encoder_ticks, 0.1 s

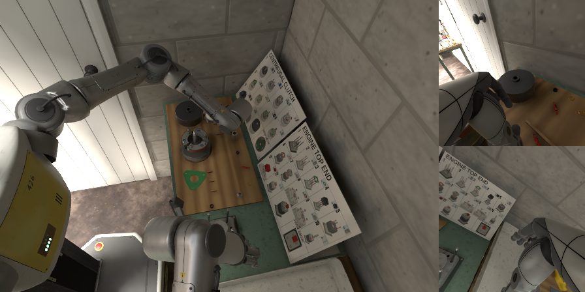R joints 78 53 -53 118 -119 96 -105, 554 -96 344, 0 0 -100, 100 0 0, 104, tips 9 -10 133, 25 112 135, 7 113 135, -11 113 131. L joints 63 62 -86 83 79 -104 -153, 578 551 99, 12 39 -91, 96 -29 0, 20, tips 15 -24 122, 18 -74 124, 7 -47 80, -11 -43 71. Torso joints 767. Base. Camera 511 -262 1041, 6 57 -82, 100 -7 2
2938,2649,1442,3391,698,3142,856,104,9,-10,133,25,112,135,7,113,135,-11,113,131,2759,2755,1066,2994,2947,864,304,20,15,-24,122,18,-74,124,7,-47,80,-11,-43,71,767,0,0,2048

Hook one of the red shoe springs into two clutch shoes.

2938,2649,1442,3391,699,3142,856,104,9,-10,133,25,112,135,7,113,135,-11,113,131,2760,2669,1057,2804,2938,879,234,15,15,-28,122,18,-70,124,6,-47,79,-11,-43,71,767,0,0,2048
